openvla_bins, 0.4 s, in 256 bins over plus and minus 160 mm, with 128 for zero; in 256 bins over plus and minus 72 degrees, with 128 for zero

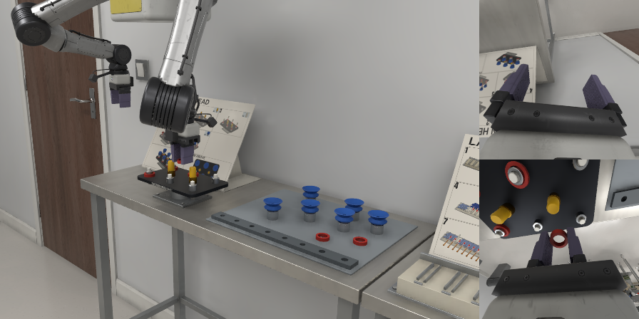R -163 -4 1349, -1 97 26, 74 18 -65, 28. L -439 -212 1751, -1 97 26, -50 -23 83, 94. Base. Camera 489, 1 -97 -26

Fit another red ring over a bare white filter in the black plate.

100 145 154 128 128 128 73 128 128 128 128 128 128 255 128 128 128
